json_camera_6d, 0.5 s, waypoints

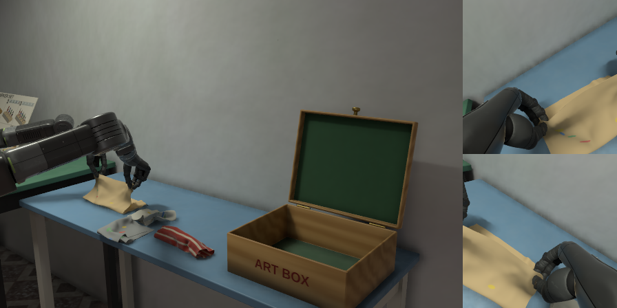R -351 111 1711, -21 93 29, 58 -12 81, 0, tips 17 45 122, 23 56 125, 6 52 123, -10 43 56, -22 42 51. L -505 78 1841, 11 99 5, -68 11 -72, 0, tips 16 -44 122, 24 -55 124, 6 -53 124, -10 -43 56, -22 -42 50. Base. Camera 615, -1 -97 -25
{"right": {"position": [-0.351, 0.111, 1.711], "rotation": [-0.789, -0.340, 0.512, 0.577, -0.122, 0.808], "gripper": 0.000, "thumb": [0.017, 0.045, 0.122], "index": [0.023, 0.056, 0.125], "middle": [0.006, 0.052, 0.123], "ring": [-0.010, 0.043, 0.056], "little": [-0.022, 0.042, 0.051]}, "left": {"position": [-0.505, 0.078, 1.841], "rotation": [0.721, -0.043, -0.691, -0.684, 0.108, -0.721], "gripper": 0.000, "thumb": [0.016, -0.044, 0.122], "index": [0.024, -0.055, 0.124], "middle": [0.006, -0.053, 0.124], "ring": [-0.010, -0.043, 0.056], "little": [-0.022, -0.042, 0.050]}, "base": [0.000, 0.000, 0.000]}

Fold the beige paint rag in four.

{"right": {"position": [-0.337, 0.127, 1.734], "rotation": [-0.783, -0.349, 0.514, 0.573, -0.085, 0.815], "gripper": 0.000, "thumb": [0.017, 0.057, 0.116], "index": [0.021, 0.047, 0.121], "middle": [0.005, 0.048, 0.120], "ring": [-0.011, 0.044, 0.056], "little": [-0.021, 0.041, 0.051]}, "left": {"position": [-0.491, 0.095, 1.866], "rotation": [0.726, -0.050, -0.686, -0.683, 0.065, -0.727], "gripper": 0.000, "thumb": [0.017, -0.058, 0.116], "index": [0.022, -0.048, 0.121], "middle": [0.006, -0.047, 0.121], "ring": [-0.011, -0.042, 0.056], "little": [-0.021, -0.041, 0.051]}, "base": [0.000, 0.000, 0.000]}
